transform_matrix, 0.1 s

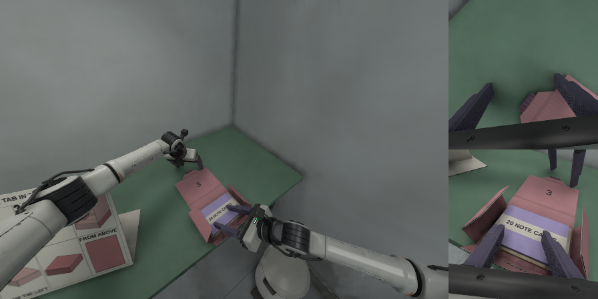R 421 1 33, 47 69 -55, 83 -56 0, 70. L 691 180 22, 41 -4 -91, -10 -99 0, 114. Base. Head 0 40. Camera 155 0 583, 77 0 -64, 0 -100 0
right matrix: 0.307 0.827 0.472 0.421 0.454 -0.563 0.691 0.001 0.837 0.002 -0.548 0.033; gripper: 0.070
left matrix: 0.905 -0.103 0.412 0.691 -0.095 -0.995 -0.039 0.180 0.414 -0.004 -0.910 0.022; gripper: 0.114
base: 0.000 0.000 0.000
head: 0.000 0.699

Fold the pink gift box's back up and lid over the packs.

right matrix: 0.324 0.824 0.465 0.420 0.470 -0.567 0.677 -0.002 0.821 -0.001 -0.571 0.023
left matrix: 0.908 -0.114 0.404 0.696 -0.104 -0.994 -0.046 0.183 0.407 0.000 -0.914 0.022; gripper: 0.115
